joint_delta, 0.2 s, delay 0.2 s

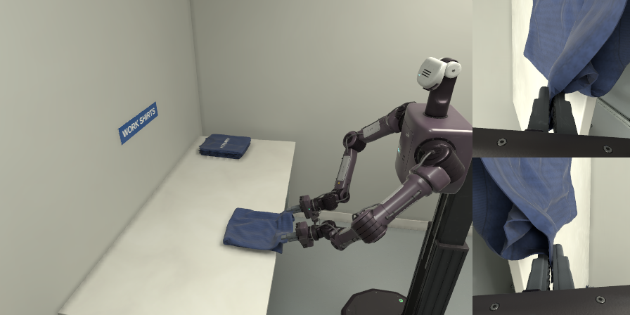R joints 48 26 -117 76 50 -51 -14, 574 -105 874, 93 0 -38, 38 1 92, 3. L joints 50 25 -119 75 48 -52 -11, 577 106 874, 92 0 -38, -38 0 -92, 4. Torso joints 867. Base. Camera 485 1268 1909, 22 -86 -47, -97 -23 -4

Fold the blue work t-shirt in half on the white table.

R553570590611364479504497 L562567582607363475510498 B500500500
